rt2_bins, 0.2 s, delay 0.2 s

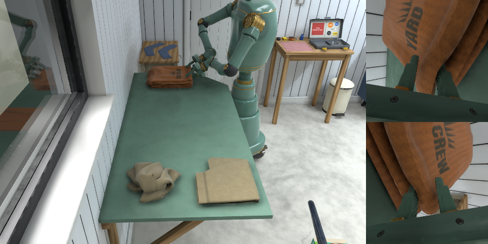R 439 -90 66, 82 1 -57, 57 -1 82, 28. L 449 77 66, 82 0 -57, -57 0 -82, 28. Base. Camera 588 2154 1039, -4 -83 -55, -100 5 0

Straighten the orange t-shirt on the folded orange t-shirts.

0 124 128 128 128 128 128 190 125 128 128 128 128 128 189 128 128 128
